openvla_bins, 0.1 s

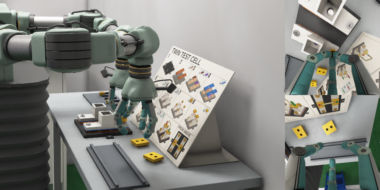R -12 94 1296, -4 96 27, -32 25 -91, 55, tips 0 -35 146, 31 17 147, -31 18 147. L -63 57 1548, -4 96 27, 19 -25 95, 6, tips 0 10 146, 10 -6 147, -9 -6 147. Base. Camera 535, 4 -96 -27

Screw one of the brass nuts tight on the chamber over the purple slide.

128 128 128 128 128 128 99 128 128 128 128 128 128 128 128 128 128 132 129 128 133 130 10 128 128 128 128 128 128 128 128 128 128 128 128
